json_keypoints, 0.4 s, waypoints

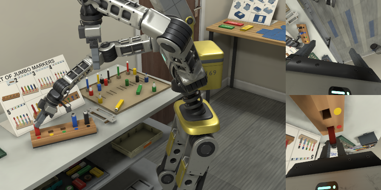R 694 -54 103, 63 15 -76, -22 97 0, 20. L 388 259 517, 0 0 -100, 0 100 0, 110. Base. Camera 364 1323 935, -10 -88 -47, -99 14 -4
{"right": {"points": [618.2, -72.1, 194.6, 698.6, -74.1, 103.3, 689.6, -34.9, 103.4]}, "left": {"points": [387.9, 259.0, 636.9, 388.1, 324.0, 516.9, 388.2, 194.0, 516.9]}, "base": [0.0, 0.0, 0.000]}

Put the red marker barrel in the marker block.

{"right": {"points": [619.0, -72.4, 183.6, 696.6, -64.3, 91.9, 692.1, -44.7, 92.0]}, "left": {"points": [389.3, 258.7, 635.9, 389.3, 323.7, 515.9, 389.5, 193.7, 515.9]}, "base": [-0.9, -0.1, -0.001]}
